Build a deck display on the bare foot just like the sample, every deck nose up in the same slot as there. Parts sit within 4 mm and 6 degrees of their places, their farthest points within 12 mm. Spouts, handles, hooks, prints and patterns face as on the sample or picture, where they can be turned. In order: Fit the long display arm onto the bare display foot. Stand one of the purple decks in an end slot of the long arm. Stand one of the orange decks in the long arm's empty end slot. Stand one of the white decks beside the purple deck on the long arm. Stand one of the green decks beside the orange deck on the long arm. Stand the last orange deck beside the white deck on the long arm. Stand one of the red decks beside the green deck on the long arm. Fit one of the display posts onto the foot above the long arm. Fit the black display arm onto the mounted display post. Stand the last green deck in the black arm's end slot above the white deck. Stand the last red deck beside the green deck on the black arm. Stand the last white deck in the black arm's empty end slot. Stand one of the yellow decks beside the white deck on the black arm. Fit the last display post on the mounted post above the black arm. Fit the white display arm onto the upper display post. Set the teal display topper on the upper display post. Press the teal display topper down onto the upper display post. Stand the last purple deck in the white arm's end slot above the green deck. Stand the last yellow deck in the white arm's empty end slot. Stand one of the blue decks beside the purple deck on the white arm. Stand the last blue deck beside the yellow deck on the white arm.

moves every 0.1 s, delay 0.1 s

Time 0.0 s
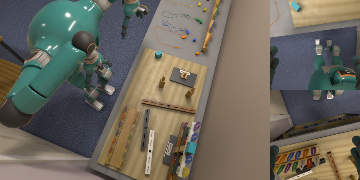C568 R458673336500600500552500585126t500425646i512574647m488574647e408630284 L495668401500600501448500415126t500575645i512426647m488426647e516629470

hold
R500497500e503502498 L500497500e503502498
R499491501e509504496 L499491501e508503494
R499483501500500499500e511501495 L499483501500500499500e510499491
R500476501e510494497 L500476500e508493491
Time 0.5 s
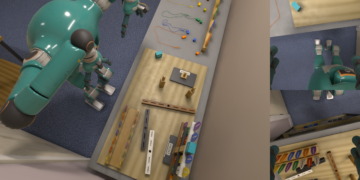C568 R458670336500600500552500585126t500425646i512574647m488574647e410631283 L495665401500600500448500415126t500575645i512426647m488426647e517630469

R499471501499500499500e509489500 L499472500499500499500e505489491
R499472501e507487502 L499472501e502487493
R499477501e503486502 L499476501e500485496
R500477501e501485503 L499477500e498484496
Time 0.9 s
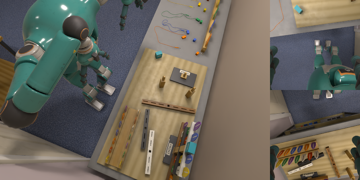C568 R458658336502600499552500585126t500425646i512574647m488574647e414627283 L494653402501600499448500415126t500575645i512426647m488426647e520625466

R500479500e499485504 L500479500e497485498
R500485500e498488503 L500485501e497488499
R500485500e498489504 L500485500e497488499
R501484500e497489505 L501484499e495488499
